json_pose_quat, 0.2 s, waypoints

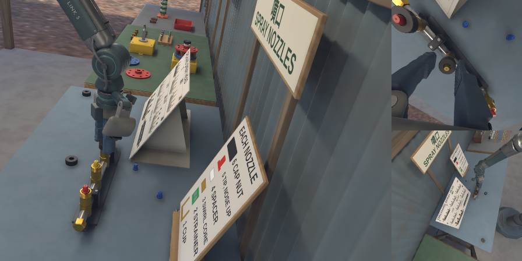R 624 -258 920, 0 -1 -100, 34 -94 1, 44. Base. Camera 580 -1077 1460, 29 83 -48, 96 -24 16
{"arm": {"position": [0.624, -0.258, 0.920], "rotation": [0.004, 0.985, 0.172, 0.001], "gripper": 0.044}, "base": [0.000, 0.000, 0.000]}

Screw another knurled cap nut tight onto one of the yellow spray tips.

{"arm": {"position": [0.632, -0.251, 0.920], "rotation": [0.007, 0.906, 0.422, 0.005]}}
